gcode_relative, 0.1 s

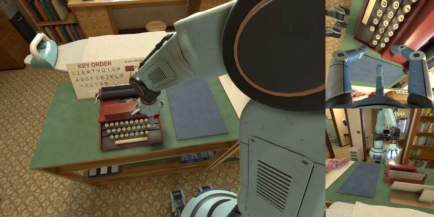R 383 206 961, 14 0 -99, 99 1 14, 61, tips 0 -39 146, 33 19 146, -33 19 147. Base. Head -8 56. Camera 43 200 1515, 55 -8 -83, -14 -99 0

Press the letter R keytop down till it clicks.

G91 G1 X-5.1 Y-27.2 Z-0.2 A-0.1 B1.0 C0.1 S61.1
